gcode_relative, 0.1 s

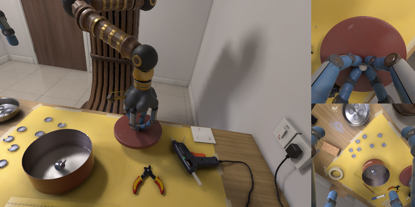R 791 -140 379, 0 0 -100, 0 100 0, 195, tips 0 -110 179, 109 0 179, 0 109 179, -109 0 179. L 726 332 78, 0 0 -100, -30 -95 0, 15, tips 0 17 178, 17 0 179, 0 -18 179, -18 0 179. Camera 1242 381 559, -82 1 -58, -8 99 13

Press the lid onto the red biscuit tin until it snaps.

T1 G91 G1 X-0.4 Y0.0 Z0.2
T2 G91 G1 X4.4 Y-6.7 Z18.7 A0.0 B0.0 C0.0 S0.9
